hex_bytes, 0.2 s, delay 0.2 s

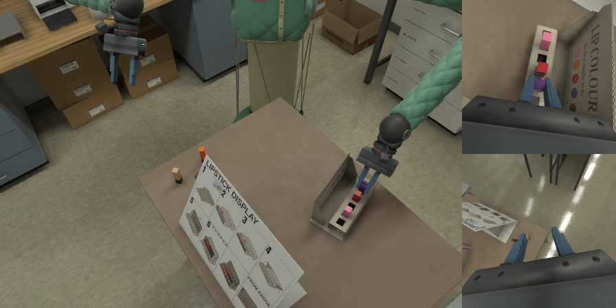R -370 677 787, -20 77 -61, -95 0 32, 50. L 346 1006 584, -38 79 -48, -78 1 63, 19. Base. Camera 1931, -6 80 59, 100 8 0

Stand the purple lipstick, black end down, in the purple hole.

8008008008008008008B47F1808810800800800FFF800800800
